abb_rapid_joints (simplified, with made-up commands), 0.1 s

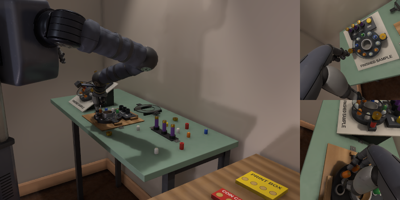R joints 69 23 -108 99 31 -43 59, 467 29 45, 0 0 -100, 71 71 0, 12, tips 15 28 124, 15 65 125, 7 45 64, -10 42 57, -22 41 51. L joints 40 81 -39 129 63 -65 38, 461 315 273, 1 0 -100, -99 17 -1, 96, tips 15 12 123, 21 -106 124, 4 -106 125, -13 -107 122, -28 -104 102. Torso joints 780. Base. Camera -576 -920 526, 82 49 -29, 52 -86 1
T_ROB_R: MoveAbsJ [68.8,23.2,-108.4,99.3,30.9,-43.0,59.2], v10, fine, tool0;
T_ROB_R: g_MoveTo 12.5;
T_ROB_R: Set_thumb [14.6,27.6,124.1];
T_ROB_R: Set_index [15.2,65.2,125.3];
T_ROB_R: Set_middle [6.9,44.9,63.7];
T_ROB_R: Set_ring [-10.3,42.4,56.7];
T_ROB_R: Set_little [-22.2,41.4,51.5];
T_ROB_L: MoveAbsJ [40.0,80.7,-39.1,128.5,63.0,-65.0,38.4], v10, fine, tool0;
T_ROB_L: g_MoveTo 96.0;
T_ROB_L: Set_thumb [15.1,12.0,123.1];
T_ROB_L: Set_index [21.1,-105.7,124.2];
T_ROB_L: Set_middle [4.0,-106.2,125.3];
T_ROB_L: Set_ring [-12.5,-106.9,121.5];
T_ROB_L: Set_little [-28.1,-104.4,102.2];
Set_torso [780.3];
Set_base [0.0,0.0,0.0];

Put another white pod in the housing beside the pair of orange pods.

T_ROB_R: g_MoveTo 15.0;
T_ROB_R: Set_thumb [14.7,25.4,124.1];
T_ROB_R: Set_index [14.6,67.0,125.3];
T_ROB_R: Set_middle [6.9,43.7,68.8];
T_ROB_R: Set_ring [-9.9,40.6,59.9];
T_ROB_R: Set_little [-21.6,40.0,56.1];
